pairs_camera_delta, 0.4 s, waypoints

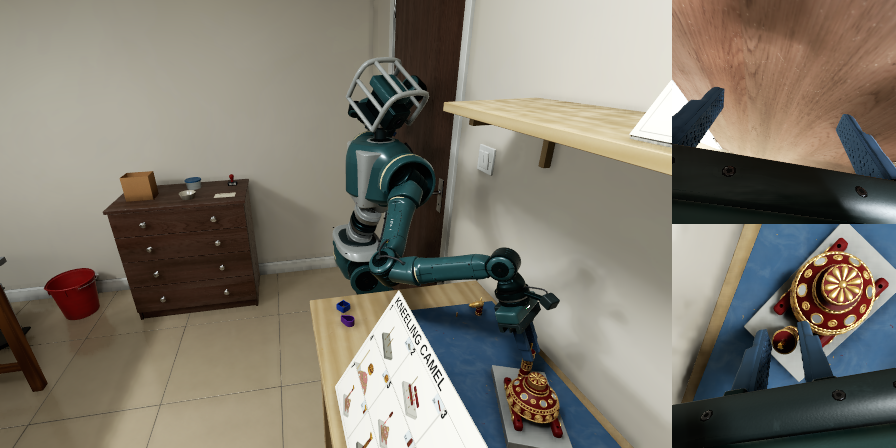R 434 283 812, 33 94 9, -72 31 -62, 27. L 252 -455 1783, 79 35 51, 37 40 -84, 110. Base. Camera 733, -3 -91 -41

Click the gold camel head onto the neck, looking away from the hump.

R: position x=-3 y=-5 z=+1 rotation rx=+0.0 ry=-0.1 rz=-0.1 grip=+4 | base forward=+0 left=+0 turn_left=+0.0
